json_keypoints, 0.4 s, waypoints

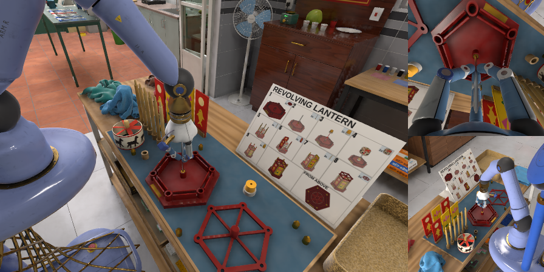R 446 -165 920, 2 2 -100, 6 100 2, 6, tips 0 -11 146, 10 5 146, -9 6 146. Base. Camera 187 -594 1396, 49 61 -62, 80 -60 4
{"arm": {"points": [443.3, -167.9, 1039.9, 445.5, -178.0, 919.7, 447.0, -152.3, 920.3], "thumb": [0.0, -11.2, 146.0], "index": [9.6, 5.0, 146.1], "middle": [-9.1, 5.6, 146.2]}, "base": [0.0, 0.0, 0.000]}

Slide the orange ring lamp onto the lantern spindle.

{"arm": {"points": [443.3, -167.9, 1047.7, 445.1, -184.0, 927.3, 447.5, -146.2, 928.2], "thumb": [0.0, -17.1, 146.2], "index": [15.3, 8.3, 146.0], "middle": [-14.8, 9.0, 146.1]}, "base": [0.0, 0.2, 0.000]}
